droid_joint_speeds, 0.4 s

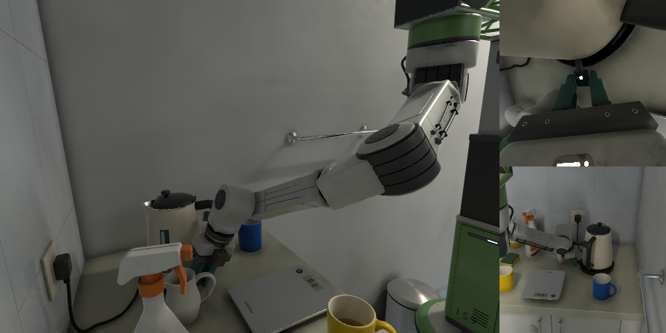R joints -29 74 116 95 134 50 -8, 920 -171 37, 39 -20 -90, -91 -23 -34, 26. Torso joints 574. Camera 1043 423 444, -41 -89 -21, -90 43 -4

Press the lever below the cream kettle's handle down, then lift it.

[0.02, 0.03, -0.01, 0.02, -0.03, 0.05, 0.00, 0.55, 0.000]
